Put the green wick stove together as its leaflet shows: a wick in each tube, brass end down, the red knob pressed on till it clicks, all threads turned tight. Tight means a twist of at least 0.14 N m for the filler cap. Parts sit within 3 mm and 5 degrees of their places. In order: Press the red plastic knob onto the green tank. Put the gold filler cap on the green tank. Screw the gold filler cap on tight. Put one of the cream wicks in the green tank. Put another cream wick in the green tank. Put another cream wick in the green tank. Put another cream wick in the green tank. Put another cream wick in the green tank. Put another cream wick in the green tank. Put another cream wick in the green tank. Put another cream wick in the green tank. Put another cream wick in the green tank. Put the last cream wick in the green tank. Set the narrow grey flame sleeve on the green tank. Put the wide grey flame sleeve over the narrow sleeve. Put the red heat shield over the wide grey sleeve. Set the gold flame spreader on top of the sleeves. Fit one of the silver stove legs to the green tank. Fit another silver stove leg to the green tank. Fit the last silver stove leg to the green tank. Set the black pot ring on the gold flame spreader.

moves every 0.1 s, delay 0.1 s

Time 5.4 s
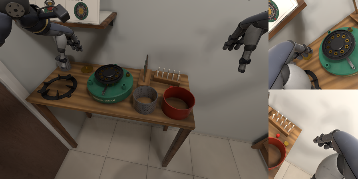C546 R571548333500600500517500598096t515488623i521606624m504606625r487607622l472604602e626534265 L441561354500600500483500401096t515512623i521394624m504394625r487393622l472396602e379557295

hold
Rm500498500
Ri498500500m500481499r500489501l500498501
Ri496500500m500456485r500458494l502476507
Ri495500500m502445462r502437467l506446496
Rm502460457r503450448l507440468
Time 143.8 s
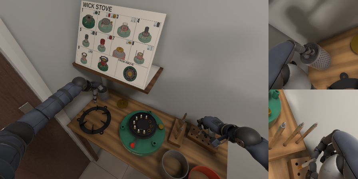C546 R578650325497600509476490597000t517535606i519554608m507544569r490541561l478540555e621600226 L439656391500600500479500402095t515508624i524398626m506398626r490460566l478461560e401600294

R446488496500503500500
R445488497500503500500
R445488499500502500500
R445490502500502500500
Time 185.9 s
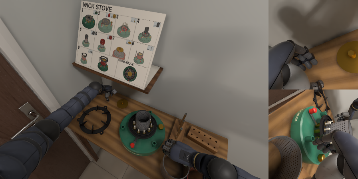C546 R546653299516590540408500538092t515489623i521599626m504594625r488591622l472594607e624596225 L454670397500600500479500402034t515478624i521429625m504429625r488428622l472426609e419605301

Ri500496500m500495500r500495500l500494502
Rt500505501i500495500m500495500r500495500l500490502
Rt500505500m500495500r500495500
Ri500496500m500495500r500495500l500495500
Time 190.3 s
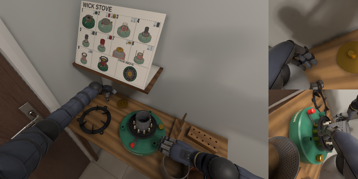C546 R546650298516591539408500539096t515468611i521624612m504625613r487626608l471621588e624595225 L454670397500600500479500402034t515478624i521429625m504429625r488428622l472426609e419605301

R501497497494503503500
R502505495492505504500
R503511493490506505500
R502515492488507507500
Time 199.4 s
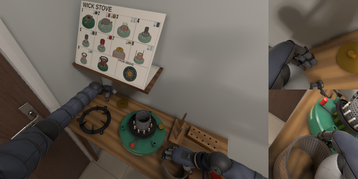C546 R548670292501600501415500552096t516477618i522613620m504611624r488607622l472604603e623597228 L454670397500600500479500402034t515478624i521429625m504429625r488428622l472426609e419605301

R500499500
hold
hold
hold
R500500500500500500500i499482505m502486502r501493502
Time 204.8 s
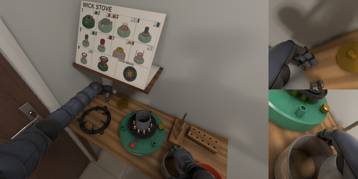C546 R548670292500600500488500599096t516473614i521617618m504612623r488611619l472608600e603615206 L454670397500600500479500402034t515478624i521429625m504429625r488428622l472426609e419605301

Rt500522508i499487505m500494500
Rt501531510i499483506m500492501
R500497500m500490502
R498491501t500524506i499483505m500488502r500494502
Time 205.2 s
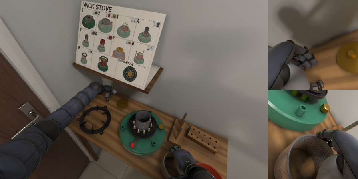C546 R548670292500600500488500599096t517481619i521614619m504613622r488609621l472605602e603615206 L454670397500600500479500402034t515478624i521429625m504429625r488428622l472426609e419605301

R496484503501498499500m500487502r500493502
R495478505501494498500t497521505i499482506
R493472508502489497500
R490467513503485497500t494521505m501486502
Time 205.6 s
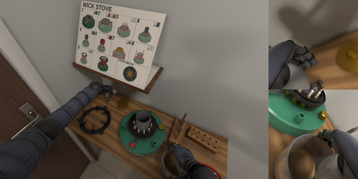C546 R546661294502600501480499598096t518481619i521614619m503613622r487608621l472605602e605614210 L454670397500600500479500402034t515478624i521429625m504429625r488428622l472426609e419605301

R486464517503483496500
R484461519503482496500
R482458520503482496500t496521504r501493502
R480456521504482496500
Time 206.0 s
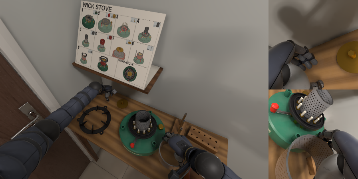C546 R539645302507599507455497589096t516481619i521614619m503612622r487608621l472605602e607614226 L454670397500600500479500402034t515478624i521429625m504429625r488428622l472426609e419605300

R477456520503483496500
R475456519503485497500t495519504m502486502
R472457520503485497500
R469460521503486497500
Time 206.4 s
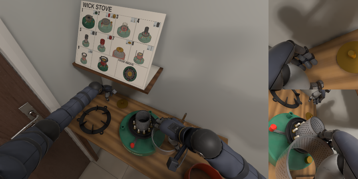C546 R529626311510598514435496576096t516481619i522614619m504613622r487609621l472605602e601614248 L454670397500600500479500402034t515478624i521429625m504429625r488428622l472426609e419605301

R466466523502488497500
R463473527502489498500t494518504r501492502
R463483531502489498500
R466495533502490498500
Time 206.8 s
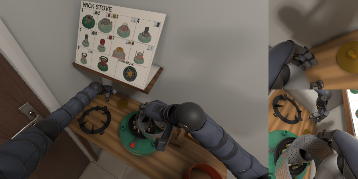C546 R514615322512597519422497563096t515481619i522614619m504613622r487609621l472605602e588611270 L454670397500600500479500402034t515478624i521429625m504429625r488428622l472426609e419605300

R474503528502492499500t495517504m501485503
R485507519502495500500
R494507509501498500500
R499503503
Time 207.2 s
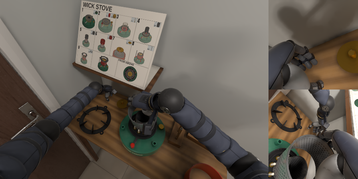C546 R506617331512597521417497556096t515480619i522614619m504612623r488608621l472605602e582609276 L454670397500600500479500402034t515478624i521429625m504429625r488428622l472426609e420605300

Rt496516504m501485502r502492502
hold
R500500500
R501503500
R502509501501500501500
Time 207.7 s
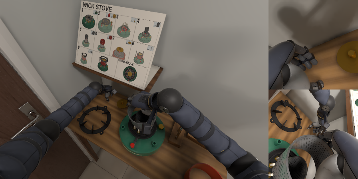C546 R506617331511597522417497556096t515480619i522614620m504612623r488608621l472605602e583609276 L454670397500600500479500402034t515478624i521429625m504429625r488428622l472426609e420605300

R504515503501500502500
R505520504502499503500t497517504i497482505
R505522504502499504500
R505522503501500505500
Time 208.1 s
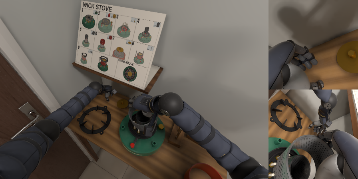C546 R508626333507597524417492555096t515480619i521613620m504612623r488608621l472605602e586612270 L454670397500600500479500402034t515478624i521429625m504429625r488428622l472426609e419605301

R506519505496500506500
R508517507489499508500
R507514509486499508500
R506510510486499506500
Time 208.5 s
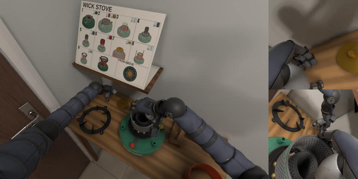C546 R510633336497599511418491556096t515480619i521613620m504612623r488608621l472605602e588613268 L454670397500600500479500402034t515478624i521429625m504429625r488428622l472426609e419605301

R503506507490500503500
R501501504495500501500t498517504m501484502r501491502
hold
hold
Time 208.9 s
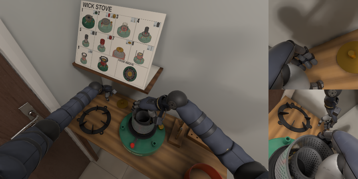C546 R511635337494600502418494556096t517480619i521613620m504612623r488608621l472605602e587611270 L454670397500600500479500402034t515478624i521429625m504429625r488428622l472426609e420605300

hold
R500506501501500501500
R499512502501500502500
R500513501501500502500t495517504
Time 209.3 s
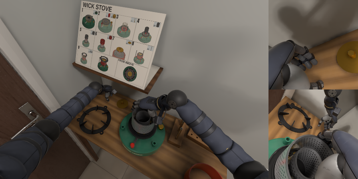C546 R511637338493600502418493556096t517480619i521613620m504612623r488607621l472605602e587612269 L454670397500600500479500402034t515478624i521429625m504429625r488428622l472426609e419605300

R501508499501500502500
R503504498
R503501498
R500502500498500498500
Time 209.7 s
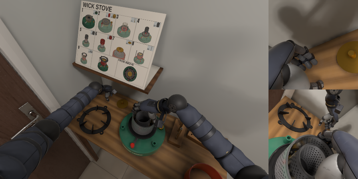C546 R511640337491600503418491556096t517480619i521613620m504612623r488607621l472605602e588613267 L454670397500600500479500402034t515478624i521429625m504429625r488428622l472426609e419605301

R496504502497500495500
R495505503496500494500
R495504503497500495500t494518504i499484505m502484502
R497502502498500497500
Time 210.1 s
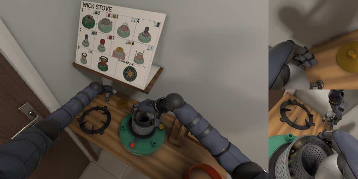C546 R510642338497600499417498556096t517480619i521613620m504612623r488607621l472605602e585612271 L454670397500600500479500402034t515478624i521429625m504429625r488428622l472426609e420605300

hold
hold
R501501500t498514504i498488504m501488502r501494502
Rt499504502i499496502m500496501r500498501
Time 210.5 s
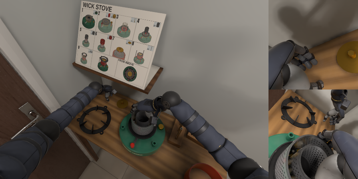C546 R509642339499600498417500556096t516480619i522613619m504612623r488608621l472605602e584612272 L454670397500600500479500402034t515478624i521429625m504429625r488428622l472426609e419605301

Rt500499500i500501500m500501500r500501500l500501499
Rt500498499i500501499m500502499r500502499l500502498
Rt498498498i500502498m500503498r500503498l500504497
Rt504497497i500503497m500504497r500503497l499507495
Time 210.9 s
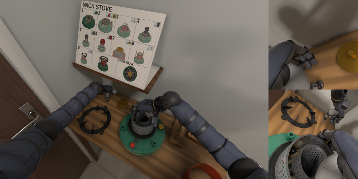C546 R510642339499600498417501556096t516476618i522616618m504615622r487610620l472605602e584612272 L454670397500600500479500402034t515478624i521429625m504429625r488428622l472426609e419605301

Rt500492493i500510492m500510492r500512492l500512491
Rt498494495i499508494m500508493
Rt497497497i499503498r500509494
Rt498501500r500504497l499505495
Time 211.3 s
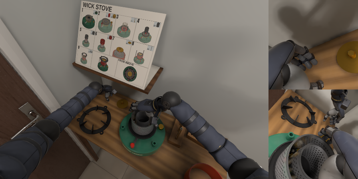C546 R510642339499600498417501556096t515469612i521625611m504624614r487622612l472616593e584612272 L454670397500600500479500402034t515478624i521429625m504429625r488428622l472426609e419605301

R500498500l499504496
R500491500t500501501
R500483500
R500479499
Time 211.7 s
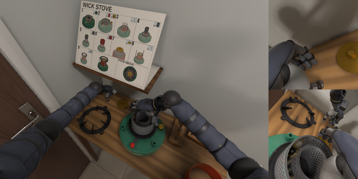C546 R510637339499600498417500556096t515471613i521623613m504624614r487624611l471619591e584611273 L454670397500600500479500402034t515478624i521429625m504429625r488428622l472426609e419605301

R500480499
R500488500
hold
R500500500
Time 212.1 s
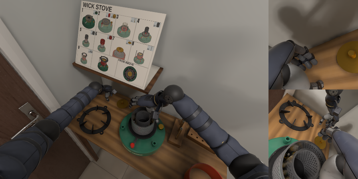C546 R510633338499600498417500556096t515471613i521623613m504624614r487624611l471619591e584609274 L454670397500600500479500402034t515478624i521429625m504429625r488428622l472426609e419605301

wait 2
Rt500501501i500497502m500499501
Rt500506505i500492507m500495504r500497502l499500500
Rt501512508i500487510m500489508r500492506l500496504
Rt501514508i500487508m500486509r500490507l500492507
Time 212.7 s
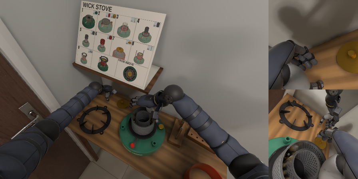C546 R510633339499600498417501556096t515476618i521616619m504619618r487621613l471617592e584609275 L454670397500600500479500402034t515478624i521429625m504429625r488428622l472426609e419605301

Rt500511505i500490505m500488507r500488508l501489509
Rr500491505
Rr500494503l500494504
Rr500497501l500497502
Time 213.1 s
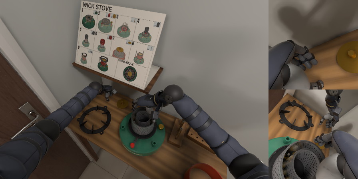C546 R510633339499600498417501556096t515487623i521607624m504607625r487608621l472606601e584609275 L454670397500600500479500402034t515478624i521429625m504429625r488428622l472426609e419605301

R501500499t500509501i500495501m500495500r500494501l500496503
R505499496501500501500t500517501i500488501m500487500r500487500l501491505
R511499492502500502500t500516501i500486501m500488500r500488500
R522499483503500504500t500514500i500488500m500488500r500489500l500493504
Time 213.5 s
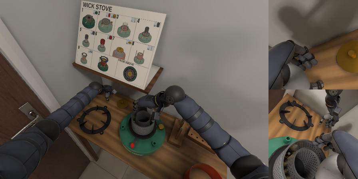C546 R512633337498600499417499556078t515502624i521594625m504596625r488596621l472598606e587610272 L454670397500600500479500402034t515478624i521429625m504429625r488428622l472426609e420605300

R533499475504500506500t500513500i500488500m500488500r500488500l500490503
R541500469505500508500t500513500i500488500m500488500r500488500l500491502
R545499466506499508500t500512500i500488500m500488500r500488500l500488501
R545499464505499508500t500510500i500488500m500488500r500488500l500486500
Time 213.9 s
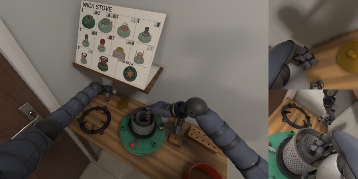C546 R527633325487599507418486555047t515518624i521579625m504581625r488582622l472585609e604611253 L454670397500600500479500402034t515478624i521429625m504429625r488428622l472426609e419605301

R545500464505500508500t500508500i500488500m500488500r500488500l500487500
R544501464505500507500t500499500i500499500m500499500r500493500l500493500
R544502464504499507500t500509498i500495499m500498499r500494500l500495500
R544504464504499507500t500502500i500497500m500495500
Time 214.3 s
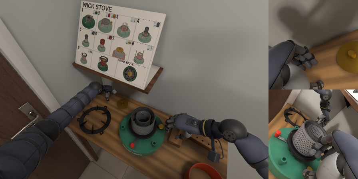C546 R546633310477596514420473553033t515524624i521571625m504574625r488570622l472572609e621599227 L454670397500600500479500402034t515478624i521429625m504429625r488428622l472426609e419605301

R543506465504500506500m500495500
R537507468503500505500t500499501m500496500
R532509472503500505500t501510498i500495499e512460469
R531511474503500504500t500501500i500499500m499500500
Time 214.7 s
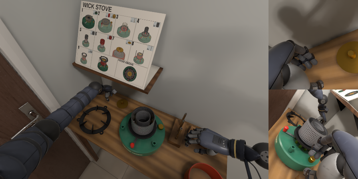C546 R562635297469593519422463551023t515528624i521566625m504568625r488568622l472570609e630579209 L454670397500600500479500402034t515478624i521429625m504429625r488428622l472426609e419605301

R531513474503500504500i500501500m500499500
R532515472502499504500t499495501
R534519469503500504500
R536523466503500505500
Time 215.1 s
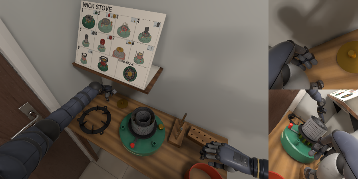C546 R575641285463590524425456549025t515527624i521567625m504567625r488568622l472570609e625579193 L454670397500600500479500402034t515478624i521429625m504429625r488428622l472426609e419605301

R535529464503500505500e475518469
R533533466503499505500m500501500
R529535469502499504500
R525536473502500504500
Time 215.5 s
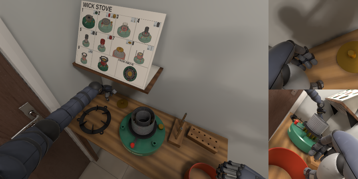C546 R589653271457586528428448546025t515527624i521567625m504567625r488568622l472570609e616587183 L454670397500600500479500402034t515478624i521429625m504429625r488428622l472426609e419605301

R518531479501500503500
R510521487
R504511494500499501500
R501505498
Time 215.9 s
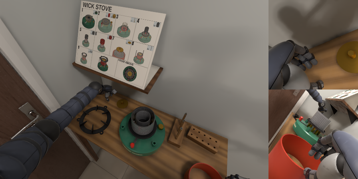C546 R594663265453583530430445545026t515527624i521567625m504568625r488568622l472570609e612593183 L454670397500600500479500402034t515478624i521429625m504429625r488428622l472426609e419605301

R500501500
hold
hold
Re493506498
Re480519495
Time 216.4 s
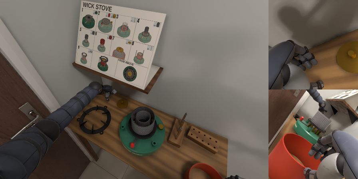C546 R594663265454584529430445545026t515527624i521567625m504568625r488568622l472570609e611594183 L454670397500600500479500402034t515478624i521429625m504429625r488428622l472426609e419605301

Re470529496
Re466532499
Re465532504
Re464532509
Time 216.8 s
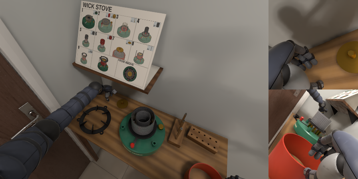C546 R594663265454583530430445545026t515527624i521567625m504568625r488568622l472570609e597607182 L454670397500600500479500402034t515478624i521429625m504429625r488428622l472426609e419605301

Re465531513
Re466530518
Re466528522
Re468525527
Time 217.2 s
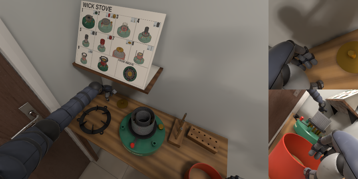C546 R594663265454583530430445545026t515527624i521567625m504568625r488568622l472570609e582619190 L454670397500600500479500402034t515478624i521429625m504429625r488428622l472426609e419605301

Re477518522
hold
hold
hold
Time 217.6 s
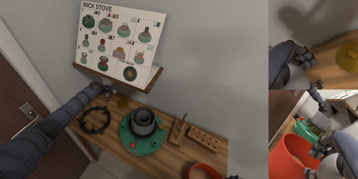C546 R594663265454584530430445545026t515527624i521567625m504568625r488568622l472570609e577624195 L454670397500600500479500402034t515478624i521429625m504429625r488428622l472426609e419605300

hold
R500506498e503497496
R499513497e507494492
R499517497e510493491
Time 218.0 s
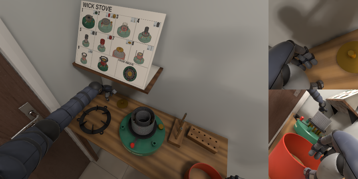C546 R594666264454584529430445545026t515527624i521567625m504568625r488568622l472570609e578623194 L454670397500600500479500402034t515478624i521429625m504429625r488428622l472426609e420605300

R500516499e510493493
R501510500e507496496
Re502498499
hold
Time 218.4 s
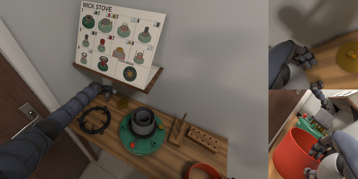C546 R594670264453584529430445545026t515527624i521567625m504568625r488568622l472570609e581621192 L454670397500600500479500402034t515478624i521429625m504429625r488428622l472426609e419605301

hold
Rt500504500i500496500m500496500r500496500l500496500
Rt500505500r500495500l500495500
Ri500495500m500496500r500495500l500495500
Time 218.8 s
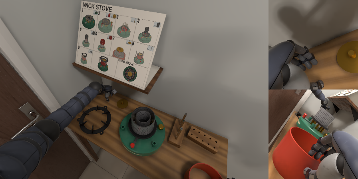C546 R594670264454584529430445545022t515528624i521565625m504566625r488566622l472568609e581621192 L454670397500600500479500402034t515478624i521429625m504429625r488428622l472426609e419605301

Rt500504500i500495500m500496500l500495500
Rt500504500i500495500m500496500r500500499l500495500
Rt500504500i500495500m500496500r500501500l500495500
Rt500504500i500495500m500496500r500501500l501495500
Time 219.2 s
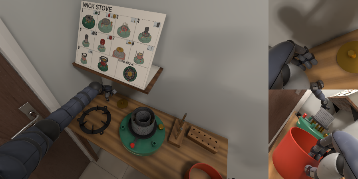C546 R594670264454584529430445545010t515534624i521558625m504560625r487564621l472561609e581621192 L454670397500600500479500402034t515478624i521429625m504429625r488428622l472426609e420605301

Rt500504500i500495500m500496500l501495500
Rt500504500i500495500m500495500l500495500
Rm500495500l500496500
Rt500499500i500499499m500495500l500497500
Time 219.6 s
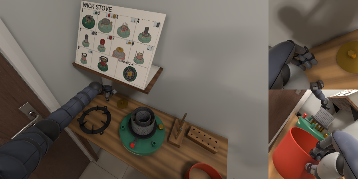C546 R594670264454584529430445545003t515537625i521555626m504555625r487564622l472555609e581621192 L454670397500600500479500402034t515478624i521429625m504429625r488428622l472426609e419605301

Rt500505498i500495498m500499499r500499500l500496500
Rt501516494i500490496m500498498r500498499
Rt503525490i499486495m500496497r500497499
R500499500t503527488i499485494m500494497r500497499
